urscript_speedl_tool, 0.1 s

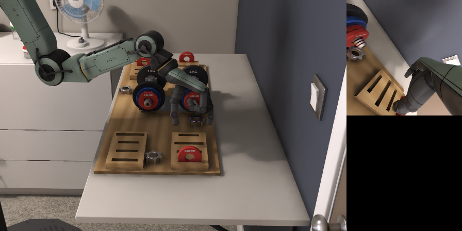R 63 620 1101, 3 94 -35, 100 -3 -1, 55, tips 19 5 149, 19 107 150, 8 52 90, -13 48 80. Base. Camera 738, 0 48 88, 100 -1 0

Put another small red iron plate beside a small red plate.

speedl(in_tool([-0.082, -0.013, 0.061, 0.05, -0.66, 0.00]), a=5)
rq_move(133)
set_thumb([0.000, 0.000, 0.000])
set_index([0.000, 0.000, 0.000])
set_middle([0.000, 0.000, 0.000])
set_ring([0.000, 0.000, 0.000])
set_base([0.000, 0.000, 0.00])
